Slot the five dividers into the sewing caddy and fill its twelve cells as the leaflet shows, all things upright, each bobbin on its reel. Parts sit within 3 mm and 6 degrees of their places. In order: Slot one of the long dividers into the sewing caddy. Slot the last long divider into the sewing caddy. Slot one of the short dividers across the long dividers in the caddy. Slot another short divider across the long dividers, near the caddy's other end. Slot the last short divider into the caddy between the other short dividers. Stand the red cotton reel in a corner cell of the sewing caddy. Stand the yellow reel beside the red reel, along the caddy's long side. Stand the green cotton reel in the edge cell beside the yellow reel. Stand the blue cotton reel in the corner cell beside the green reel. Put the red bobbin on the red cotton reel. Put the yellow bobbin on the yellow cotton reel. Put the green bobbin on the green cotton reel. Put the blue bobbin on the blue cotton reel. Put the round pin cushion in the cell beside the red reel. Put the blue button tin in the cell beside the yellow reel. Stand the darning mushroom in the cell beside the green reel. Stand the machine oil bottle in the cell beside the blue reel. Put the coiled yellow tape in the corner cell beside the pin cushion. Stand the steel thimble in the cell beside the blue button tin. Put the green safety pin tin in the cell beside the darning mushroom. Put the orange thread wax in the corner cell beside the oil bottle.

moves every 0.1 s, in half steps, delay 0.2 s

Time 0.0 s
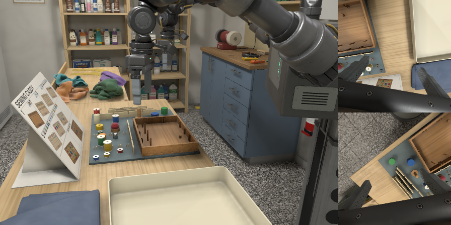C520 R498566587500600500482500402110e555483610 L481564455500600500482500402110e518483406

hold
R500496500 L500496500
R500488500e500488500 L500488500e500488500
R500474500e500474500 L500476500e500474500
R500462500e500462500 L502462500e500462500
R502452500e500456500 L502452500e502456500
R502442500e501450498 L502442500e502450501
R500446500e501450498 L500446500e502450501
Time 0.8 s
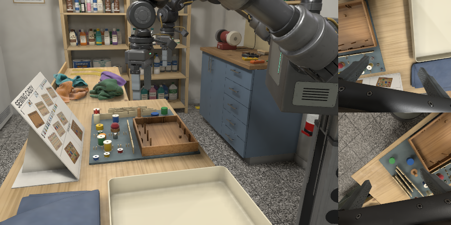C520 R498562587500600500482500402110e555479610 L481561455500600500482500402110e518478406

R500454500e500454498 L500452500e500454502
R500458500e500458500 L500458500e500456500
R500458500e500458500 L500458500e500458500
R500462500e500460500 L500462500e498460500
R502458500e500458500 L500458500e498458500
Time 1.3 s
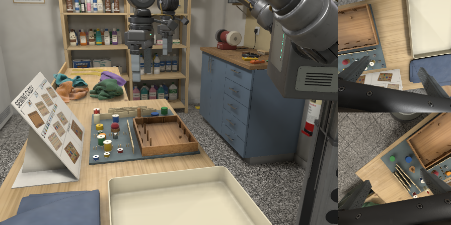C520 R498549587500600500482500402110e555467609 L481547454500600500482500402110e518466406

R500454500e500456500 L500454500e500456500
R500454500e500456500 L500454500e500456500
R500456500e500458500 L500456500e500456500
R502458500e500456500 L500458500e500456500
R500456500e500456500 L500456500e500456500
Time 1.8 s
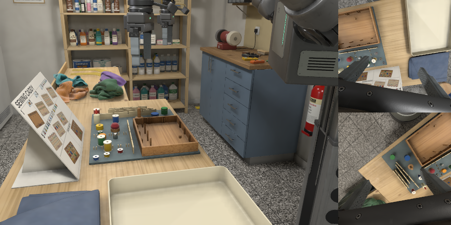C520 R498538587500600500482500402110e555456609 L481536454500600500482500402110e518456406

R500458500e500458500 L502458500e500458500
R500458500e500458500 L502458500e500458500
R502460500e500458500 L500458500e500458500
R500464500e499460502 L500464500e498462499
R500474500e497468503 L500474500e496468499
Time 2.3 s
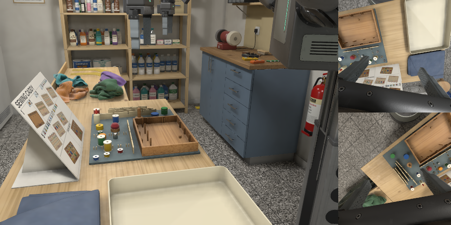C520 R498527587500600500482500402110e555445609 L481525454500600500482500402110e518445406

R500486500
L500496500
hold
hold
hold
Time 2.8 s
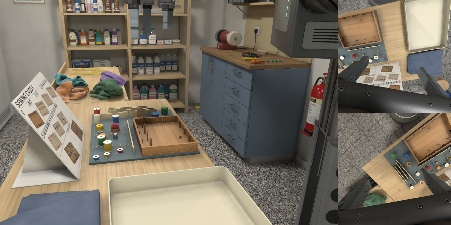C520 R498522587500600500482500402110e555439610 L481520454500600500482500402110e518439406

hold
B500500496
B500500486
B500500474
L501500506 B500500462
R504500507 B500500452
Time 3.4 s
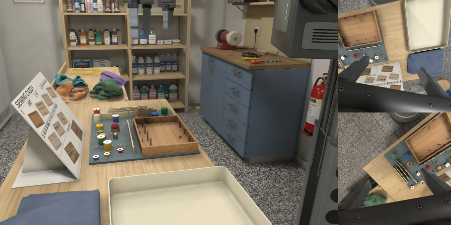C520 R499521589500600500481500402110e557439611 L480520456500600500481500402110e517439408

B500500443
L501498504 B500500435
R502500500 B500500427
B500500424
R502500501 B500500421
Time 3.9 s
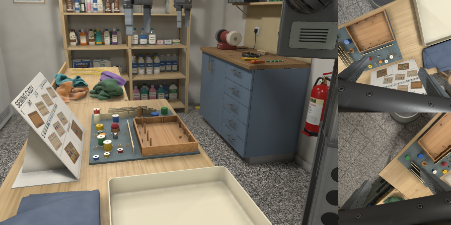C520 R520522610500600500463500407110e580439621 L476520484500600500463500407110e503439429

L502498501 B500500419
B500500419
B500500421
B500500426
B500500433
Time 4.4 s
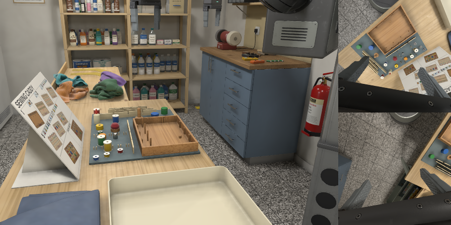C520 R558522635500600500438500421110e619439629 L480520527500600500438500421110e490439466

L499500496 B500500440
R497498497 B500500447
L497500497 B500500458
B500500470
R497500497 L497500497 B500500482
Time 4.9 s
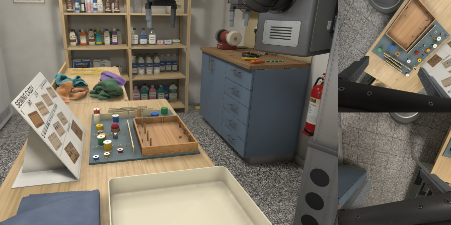C520 R594522647500600500421500438110e652439626 L493520560500600500421500438110e488439499

R495498497
R493498498 L497500495 B500500503
B501500511
B502500518
B502500525
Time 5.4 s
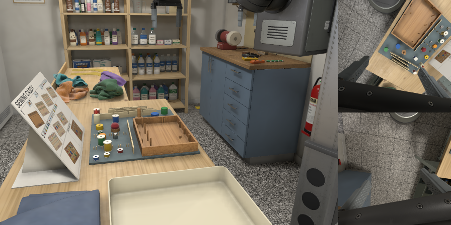C520 R603522648500600500418500443110e659439624 L497520567500600500418500443110e489439506

R498500500 L498500500 B502500531
B503500538
R497498497 L497500497 B504500543
B504500549
L499500496 B505500556
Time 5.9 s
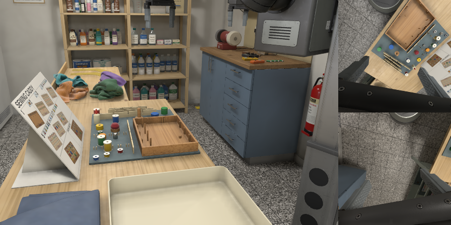C520 R587522647500600500424500435110e645439628 L490520555500600500424500435110e487439494

B506500561
B506500565
R498500499 B506500569
L500500498 B506500574
B506500577
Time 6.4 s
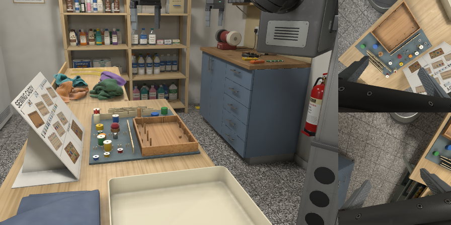C520 R554522638500600500439500421110e615439631 L477520528500600500439500421110e488439467

B507501580
R501498498 B508501584
B508501586
L500500498 B507501586
B507501587
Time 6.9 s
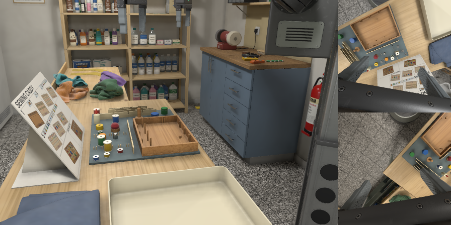C520 R513522614500600500464500407110e573439625 L471520487500600500464500407110e498439432

B507501587
B508501586
B508501587
B507501585
B507501583
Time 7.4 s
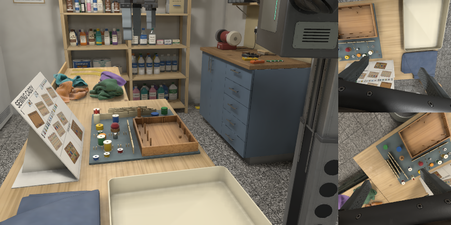C520 R477522576500600500495500400110e531439605 L477520442500600500495500400110e520439398

B507501580
B507501577
B506501574
B506501570
B506501567
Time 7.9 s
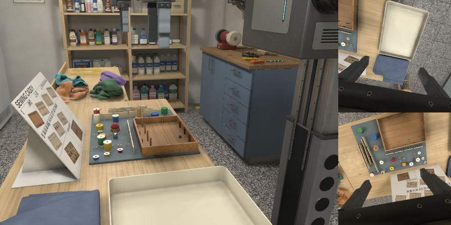C520 R456522530500600500525500403110e498439575 L496520403500600500525500403110e550439374

B505501560
R500500502 B504500556
B504500550
L501498504 B504500545
B503500538
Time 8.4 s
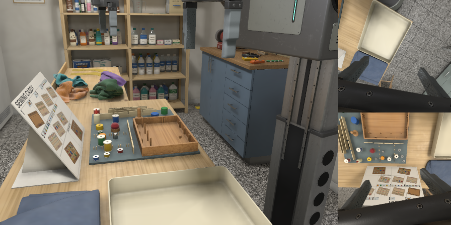C520 R450522492500600500547500412110e481439545 L518520377500600500547500412110e578439362

R499500502 L497500503 B503500532
B502500526
B501500518
R501500504 B501500511
R501498506 L499498504 B501500505
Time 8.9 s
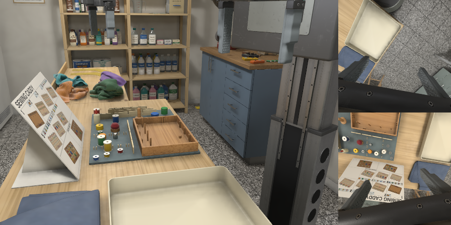C520 R450522470500600500558500419110e473439527 L533520366500600500558500419110e594439359

hold
hold
L500500500
hold
hold
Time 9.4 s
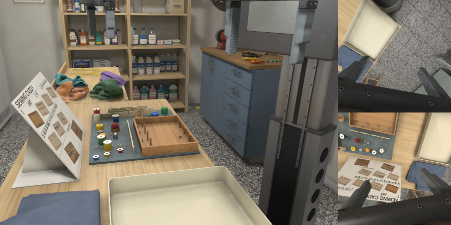C520 R450521467500600500560500420110e473439524 L535520364500600500560500420110e596439358

R502500516500502500460
R501504535500504500460
R500522564500506500460
R497544585500506500460
R498560598500508500460
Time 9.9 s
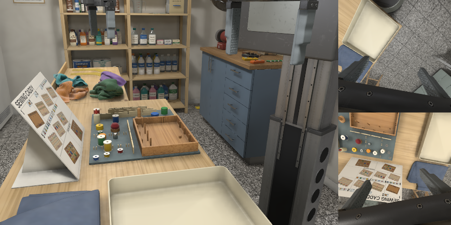C520 R451522470500600500559500419101e472439528 L536520364500600500560500420110e596439358

R500566599500508500460e486538590
R501570595500508500460e489540587
R501570595500508500473e493546584
R501572595500508500500
R501572593500508500500e497568585
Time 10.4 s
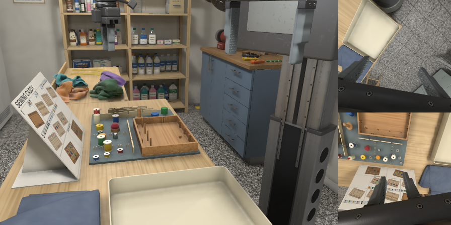C520 R450536493500600500554500416029e468448549 L535520365500600500560500420110e596439358

R499574593500508500500e501570584
R500576595502508500500
R499574593502508500500e514566579
R500574591500508500500e520572579
R500574589500508500500e526566576
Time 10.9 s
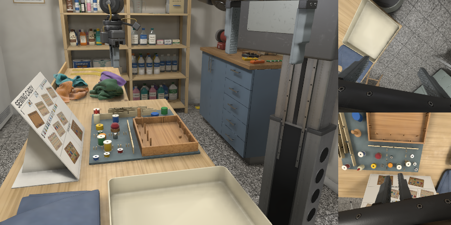C520 R450554516500600500548500412016e468463570 L535520364500600500560500420110e596439358

R500576591500508500500e531566573
R500578591500508500500e534568568
R500576591500508502500e537562563
R500576589500508502500e537552555
R500578589500508500500e537542548
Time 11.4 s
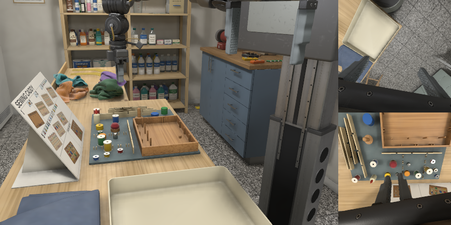C520 R451574539501600500542499409016e475481589 L536520364500600500560500420110e596439358

R499576587500508500500e535534539
R501578586500508502500
R501580586500506502500
R501580584500506500500
R499574577500506500500
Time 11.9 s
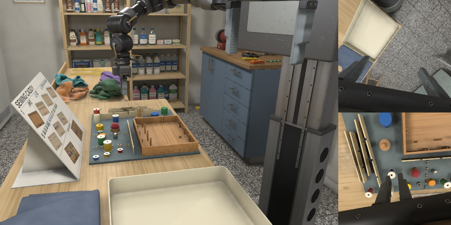C520 R450591559501600500536500407016e483491600 L536520364500600500560500420110e596439359

R499564562500506502500
R501550543500504502500e502518500 Le500500498
R501536527
R501518512
hold
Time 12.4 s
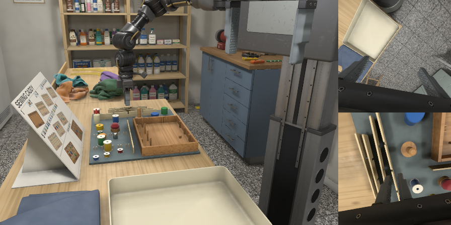C520 R451610578500600500531500405016e485495601 L535520364500600500560500420110e596439358

hold
hold
hold
R502512500500502500500
R504524499
R504536499
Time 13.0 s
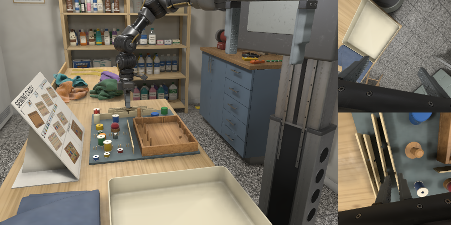C520 R451613580500600500530500405016e485496601 L535520364500600500560500420110e596439358

R500538498
R500536500
R500526500
R500514500
R500506500500500500484
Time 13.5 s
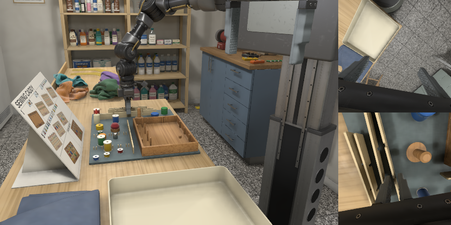C520 R451622580500600500530500405016e482500597 L535520364500600500560500420110e596439358

R500502500
hold
hold
R500498500
R502484500
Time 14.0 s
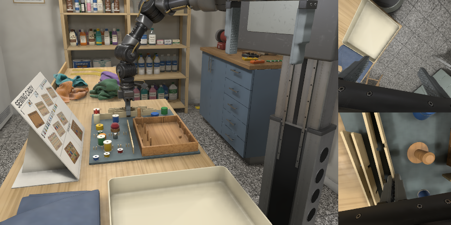C520 R451623580500600500530500405004e481501596 L536520364500600500560500420110e596439358

R503464497500498500500
R512438489500492500500
R523422476500482500500
R539420457500468500500
R551432442500456500500
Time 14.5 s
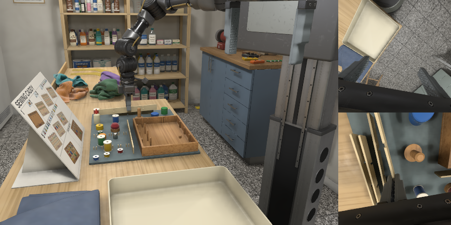C520 R452615578500600500533500406004e484498600 L535520364500600500560500420110e596439358

R563452430500448500500 L500500500
R569470423500442498500
R574484417500438498500
R572496418500438498500
R576504419500438498500
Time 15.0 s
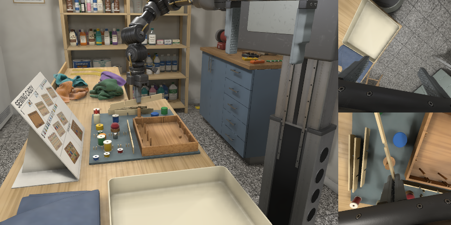C520 R466601562499600500568500427004e489493605 L536520364500600500560500420110e596439358

R576510419500438498500e450514441
R574514419500438500500
R572518418500438500500
R571526422500440500500
R571530424500442498500
